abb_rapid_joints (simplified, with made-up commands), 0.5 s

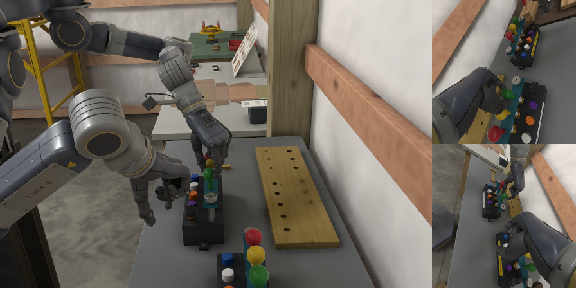R joints 85 49 -62 110 85 -101 -46, 364 -295 213, 0 0 -100, 47 88 0, 21, tips 15 22 124, 15 72 125, 6 43 74, -10 40 66, -21 39 60. L joints 19 71 -91 100 48 -63 40, 444 -68 159, 0 0 -100, -70 71 0, 12, tips 15 -29 124, 15 -66 125, 7 -45 62, -10 -43 56, -22 -42 51. Torso joints 676. Base. Camera 481 -848 598, -2 90 -43, 100 1 -4
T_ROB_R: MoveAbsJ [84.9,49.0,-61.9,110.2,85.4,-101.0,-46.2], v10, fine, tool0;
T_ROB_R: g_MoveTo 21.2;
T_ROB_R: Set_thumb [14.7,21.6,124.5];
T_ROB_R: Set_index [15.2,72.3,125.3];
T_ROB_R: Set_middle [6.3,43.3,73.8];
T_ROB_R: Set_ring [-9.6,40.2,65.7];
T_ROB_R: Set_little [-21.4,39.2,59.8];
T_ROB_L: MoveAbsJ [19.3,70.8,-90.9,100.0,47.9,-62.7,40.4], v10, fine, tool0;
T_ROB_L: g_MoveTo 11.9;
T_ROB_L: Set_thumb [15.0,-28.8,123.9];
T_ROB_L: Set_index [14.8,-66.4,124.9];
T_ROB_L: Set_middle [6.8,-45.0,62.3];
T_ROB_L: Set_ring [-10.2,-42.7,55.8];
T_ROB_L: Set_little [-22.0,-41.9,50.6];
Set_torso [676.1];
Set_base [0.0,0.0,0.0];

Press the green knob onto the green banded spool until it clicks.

T_ROB_R: MoveAbsJ [84.6,49.1,-61.9,109.9,85.3,-100.9,-46.3], v10, fine, tool0;
T_ROB_R: g_MoveTo 21.3;
T_ROB_R: Set_thumb [14.6,21.7,124.5];
T_ROB_R: Set_index [15.1,72.0,125.3];
T_ROB_R: Set_middle [6.3,43.7,73.8];
T_ROB_R: Set_ring [-9.7,40.4,65.7];
T_ROB_R: Set_little [-21.2,39.1,59.3];
T_ROB_L: MoveAbsJ [19.4,69.2,-92.1,98.9,46.3,-61.3,40.1], v20, fine, tool0;
T_ROB_L: g_MoveTo 0.0;
T_ROB_L: Set_thumb [19.7,-63.7,108.5];
T_ROB_L: Set_index [21.9,-32.1,108.9];
T_ROB_L: Set_middle [6.8,-45.0,62.2];
T_ROB_L: Set_ring [-10.6,-42.2,55.7];
T_ROB_L: Set_little [-21.6,-41.9,50.5];
